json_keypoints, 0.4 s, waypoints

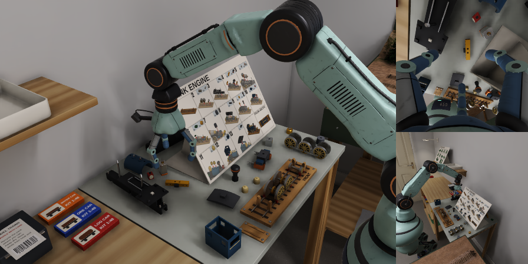R 541 -138 125, -1 0 -100, -45 -89 0, 98, tips 0 -57 146, 49 28 146, -49 28 146. Base. Camera 212 699 744, 24 -82 -52, -96 -26 -3
{"arm": {"points": [541.8, -138.0, 244.8, 567.7, -85.0, 124.8, 514.7, -190.2, 124.7], "thumb": [0.0, -57.0, 146.4], "index": [49.2, 28.4, 146.4], "middle": [-49.4, 28.2, 146.4]}, "base": [0.0, 0.0, 0.000]}

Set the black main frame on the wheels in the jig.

{"arm": {"points": [617.4, -107.4, 239.5, 645.5, -54.4, 119.8, 591.2, -160.0, 119.2], "thumb": [0.0, -57.2, 146.3], "index": [50.1, 28.7, 146.6], "middle": [-49.9, 28.4, 146.2]}, "base": [0.0, 0.1, 0.000]}
